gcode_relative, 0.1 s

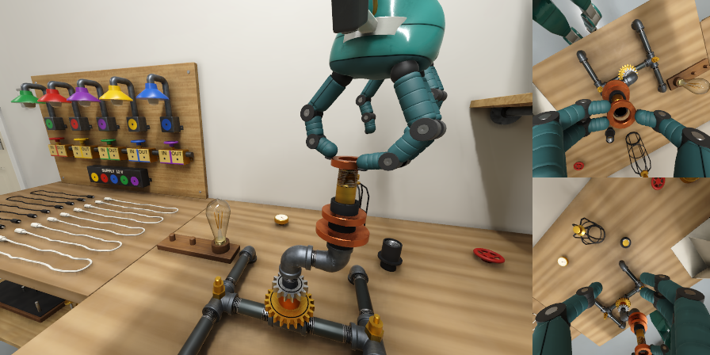R 542 -246 302, 0 1 -100, -85 -53 0, 51, tips 0 -35 146, 12 34 147, -12 34 147. L 410 -111 265, 7 11 -99, 77 62 12, 29, tips 0 25 130, 12 -21 131, -12 -22 130. Base. Head -4 16. Camera 201 -7 311, 96 -7 -28, -7 -100 0

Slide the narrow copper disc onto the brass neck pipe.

T1 G91 G1 X0.0 Y0.0 Z0.0 A0.0 B0.0 C0.0 S51.5
T2 G91 G1 X-0.4 Y0.3 Z-1.8 A0.0 B0.0 C0.0 S14.9
